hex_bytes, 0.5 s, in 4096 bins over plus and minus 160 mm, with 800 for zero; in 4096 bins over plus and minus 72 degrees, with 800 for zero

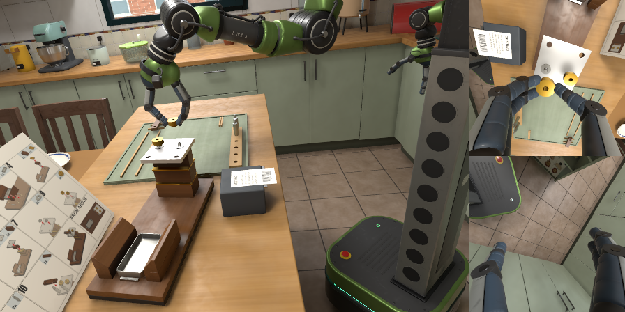R 645 431 1296, -25 91 34, -54 -42 73, 126, tips 0 -75 146, 12 74 147, -12 74 147. L -187 284 755, 4 100 1, -100 4 -2, 19, tips 0 19 145, 12 -17 146, -12 -18 146. Base. Camera 1386, -5 47 88, 99 11 0

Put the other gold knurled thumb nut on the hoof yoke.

80080080080080080000080080080080080080080080080081A7FF83A8038007ECF7B800800800800800800800800800800800800
